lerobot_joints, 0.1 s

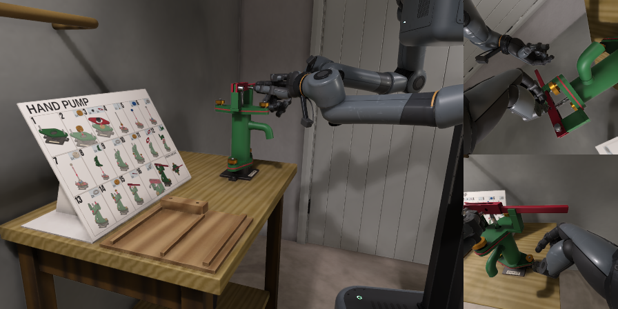R joints -14 21 -30 122 -4 -48 73, 488 -101 171, 24 59 -77, 93 -38 0, 10, tips 17 28 123, 25 65 125, 6 44 75, -13 40 67. L joints -5 30 -37 105 -41 13 -30, 526 23 255, 97 -23 0, 23 97 0, 4, tips 17 -35 123, 24 -58 125, 6 -53 124, -14 -43 56. Torso joints 751. Base. Camera 472 1016 326, 13 -96 -26, -99 -14 1
{"right_j1.pos": -14.3, "right_j2.pos": 21.4, "right_j3.pos": -30.0, "right_j4.pos": 121.7, "right_j5.pos": -3.5, "right_j6.pos": -48.2, "right_j7.pos": 73.2, "right_grip.pos": 10, "right_thumb_x.pos": 16.7, "right_thumb_y.pos": 27.8, "right_thumb_z.pos": 123.5, "right_index_x.pos": 25.1, "right_index_y.pos": 64.7, "right_index_z.pos": 124.9, "right_middle_x.pos": 5.6, "right_middle_y.pos": 43.9, "right_middle_z.pos": 74.7, "right_ring_x.pos": -13.1, "right_ring_y.pos": 40.3, "right_ring_z.pos": 66.9, "left_j1.pos": -4.6, "left_j2.pos": 29.6, "left_j3.pos": -37.1, "left_j4.pos": 105.5, "left_j5.pos": -40.8, "left_j6.pos": 13.5, "left_j7.pos": -29.7, "left_grip.pos": 4, "left_thumb_x.pos": 16.5, "left_thumb_y.pos": -34.9, "left_thumb_z.pos": 123.1, "left_index_x.pos": 24.5, "left_index_y.pos": -57.9, "left_index_z.pos": 125.1, "left_middle_x.pos": 5.6, "left_middle_y.pos": -52.7, "left_middle_z.pos": 123.9, "left_ring_x.pos": -13.5, "left_ring_y.pos": -42.6, "left_ring_z.pos": 56.1, "t1.pos": 751.1, "forward.pos": 0.0, "left.pos": 0.0, "turn_left.pos": 0.0}

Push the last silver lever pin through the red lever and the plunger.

{"right_j1.pos": -14.3, "right_j2.pos": 21.4, "right_j3.pos": -30.0, "right_j4.pos": 121.7, "right_j5.pos": -3.5, "right_j6.pos": -48.3, "right_j7.pos": 73.3, "right_grip.pos": 10, "right_thumb_x.pos": 16.5, "right_thumb_y.pos": 27.1, "right_thumb_z.pos": 123.5, "right_index_x.pos": 24.8, "right_index_y.pos": 64.6, "right_index_z.pos": 124.9, "right_middle_x.pos": 5.6, "right_middle_y.pos": 43.3, "right_middle_z.pos": 74.4, "right_ring_x.pos": -13.3, "right_ring_y.pos": 40.2, "right_ring_z.pos": 67.0, "left_j1.pos": -4.1, "left_j2.pos": 30.1, "left_j3.pos": -37.1, "left_j4.pos": 105.2, "left_j5.pos": -40.4, "left_j6.pos": 14.2, "left_j7.pos": -29.4, "left_grip.pos": 0, "left_thumb_x.pos": 18.6, "left_thumb_y.pos": -47.2, "left_thumb_z.pos": 119.1, "left_index_x.pos": 23.5, "left_index_y.pos": -46.8, "left_index_z.pos": 120.9, "left_middle_x.pos": 5.6, "left_middle_y.pos": -50.9, "left_middle_z.pos": 123.0, "left_ring_x.pos": -13.4, "left_ring_y.pos": -42.6, "left_ring_z.pos": 56.0, "t1.pos": 751.1, "forward.pos": 0.1, "left.pos": 0.0, "turn_left.pos": 0.0}
